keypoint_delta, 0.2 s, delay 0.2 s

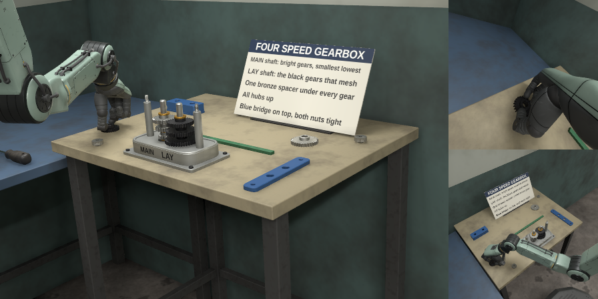R -351 488 1694, -12 99 3, 22 -1 98, 17, tips 23 31 128, 23 81 130, 8 53 89, -13 48 79. Base. Camera 494, -2 32 95, 100 6 0

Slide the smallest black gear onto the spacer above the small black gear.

R500503499503500513497500488t500507499i501492499m500500500r500500500 B500500500
